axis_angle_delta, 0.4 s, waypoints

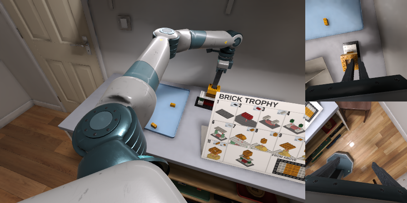R 441 -280 246, 0 0 -100, 0 -100 0, 128. L 678 556 135, 0 0 -100, 72 69 0, 14. Base. Head 68 41. Camera 87 78 592, 28 70 -66, 93 -38 0

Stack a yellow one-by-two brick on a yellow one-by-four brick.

right position: 0.0 0.0 0.0; rotation: 0.36 -0.93 -0.11 0.1
left position: 0.0 0.0 0.4; gripper: 2.9
base: 0.0 0.0 0.0
